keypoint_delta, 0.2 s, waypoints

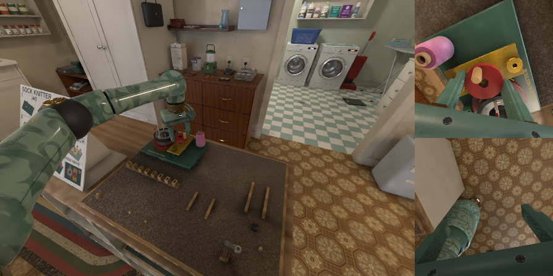R 447 236 23, 0 100 -1, 91 0 -41, 110. L -110 376 508, 0 100 1, -87 0 -49, 55. Base. Camera 468, 0 60 80, 100 0 0

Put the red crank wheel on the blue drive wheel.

R500500500 L500507500509499506492499496 B500500500
